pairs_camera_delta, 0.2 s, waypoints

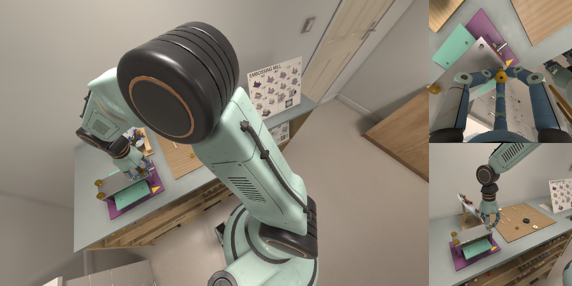R -302 114 585, 0 58 82, 81 48 -34, 19, tips 0 -17 146, 16 9 147, -15 9 146. Base. Camera 691, 0 -57 -82

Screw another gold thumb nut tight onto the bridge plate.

position x=+0 y=+3 z=+4 rotation rx=+0.5 ry=+0.0 rz=+0.0 grip=-15 thumb thumb_x=+0 thumb_y=+12 thumb_z=-6 index index_x=-20 index_y=-10 index_z=-11 middle middle_x=+18 middle_y=-6 middle_z=-9 | base forward=+0 left=+0 turn_left=+0.0
